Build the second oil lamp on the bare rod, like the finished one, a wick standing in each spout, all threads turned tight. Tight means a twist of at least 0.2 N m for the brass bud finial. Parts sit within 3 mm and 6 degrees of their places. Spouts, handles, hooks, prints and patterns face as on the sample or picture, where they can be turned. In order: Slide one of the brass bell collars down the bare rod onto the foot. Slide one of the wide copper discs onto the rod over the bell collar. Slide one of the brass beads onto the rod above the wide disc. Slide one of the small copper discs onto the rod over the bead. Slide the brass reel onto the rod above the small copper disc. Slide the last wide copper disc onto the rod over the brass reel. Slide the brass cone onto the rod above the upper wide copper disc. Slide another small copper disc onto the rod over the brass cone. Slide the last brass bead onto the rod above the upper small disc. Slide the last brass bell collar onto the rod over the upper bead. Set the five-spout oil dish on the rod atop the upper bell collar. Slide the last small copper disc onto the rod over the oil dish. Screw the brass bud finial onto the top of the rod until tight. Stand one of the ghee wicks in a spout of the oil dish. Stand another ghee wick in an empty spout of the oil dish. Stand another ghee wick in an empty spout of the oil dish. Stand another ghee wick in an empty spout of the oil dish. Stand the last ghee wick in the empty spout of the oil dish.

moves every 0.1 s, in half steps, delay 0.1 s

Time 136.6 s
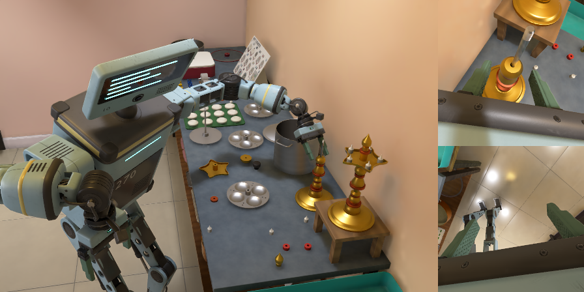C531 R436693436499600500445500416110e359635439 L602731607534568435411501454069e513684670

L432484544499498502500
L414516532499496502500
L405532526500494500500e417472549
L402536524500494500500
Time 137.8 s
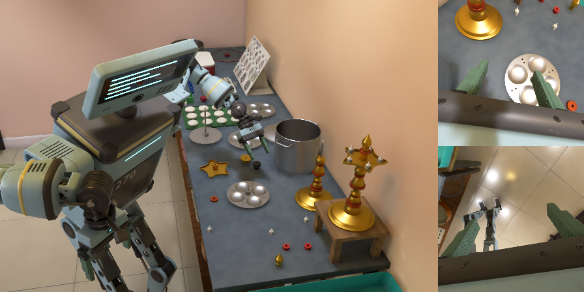C531 R436693436499600500445500416110e359635439 L544749634543568441419501442072e459671692

L456550583499494502500
L469550589502494501500
L480548594502492501500
L486548596499492502500
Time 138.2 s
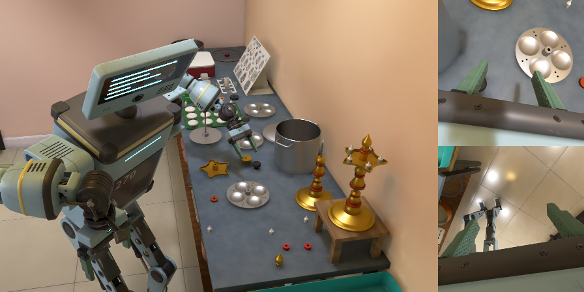C531 R436693436500600500445500416110e359635439 L537758651546568443421501438072e448679693

L488546595499492502500
L491542590502494501500
L493532569502494501500
L494522548
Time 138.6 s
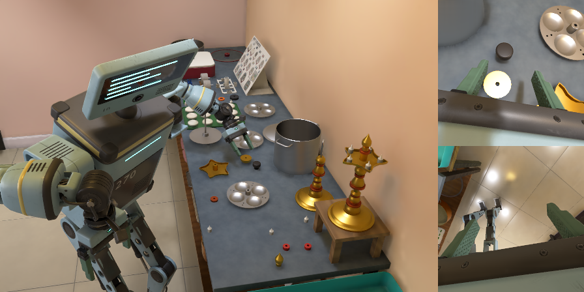C531 R436693436499600500445500416110e359635439 L535768671548568445425500434072e443689692

L497512523
L501504507
hold
L500500500
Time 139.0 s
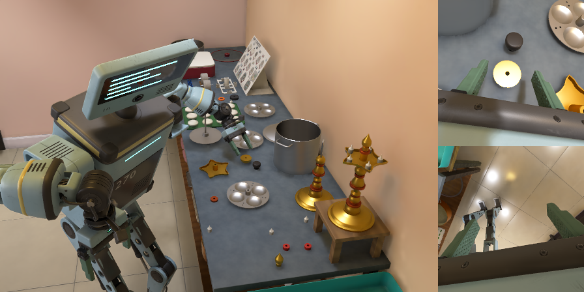C531 R436693436499600500445500416110e359635439 L534770675549568446426500433072e444691691

L501502498
L507514494
L514528489
L513536490
L508536492
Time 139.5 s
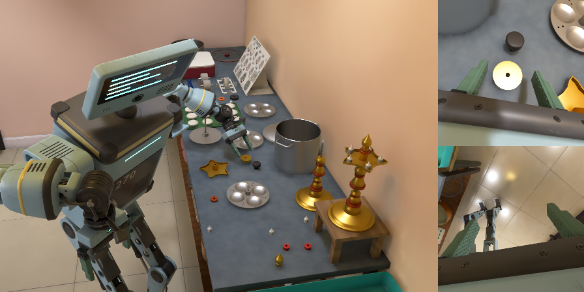C531 R436693436499600500445500416110e359635439 L536773674549568446426500433072e445693691

L503530497
L500520500
L500510500
hold
